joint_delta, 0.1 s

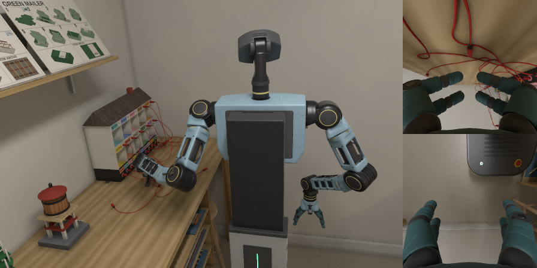R joints -6 32 -44 91 20 -64 -48, 264 -199 658, 0 0 -100, 0 100 0, 112, tips 19 -66 131, 19 66 131, -19 66 131, -19 -66 131. L joints -47 5 63 111 83 -62 -153, 209 543 904, 72 1 -69, -2 100 1, 19, tips 19 17 109, 19 -18 109, -19 -17 109, -19 17 109. Torso joints 790. Base. Camera -1128 -127 1681, 89 28 -36, 27 -96 -8

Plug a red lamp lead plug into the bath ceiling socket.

Rr500500500 L502507499488504497490501t500501500i500499500m500500500r500499500 B500500500
